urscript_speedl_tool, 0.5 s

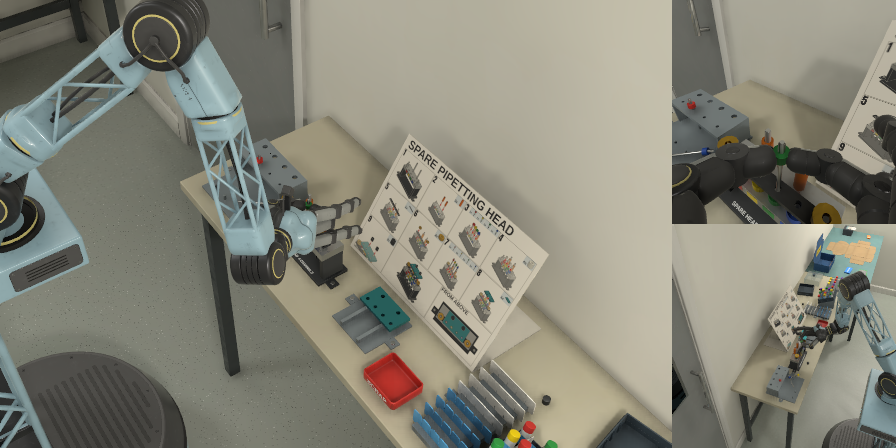R -50 1341 1328, 32 35 88, 94 -2 -34, 7, tips 0 -19 157, 30 94 176, 0 12 160, -30 105 172. Base. Camera 1509, 0 72 69, 100 0 0

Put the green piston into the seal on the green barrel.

speedl(in_tool([-0.057, -0.002, 0.021, 0.00, 0.00, 0.00]), a=5)
rq_move(255)
set_thumb([0.000, 0.000, 0.000])
set_index([0.000, 0.000, 0.000])
set_middle([0.000, -0.004, -0.003])
set_ring([0.000, -0.002, 0.001])
set_base([0.000, 0.000, 0.000])
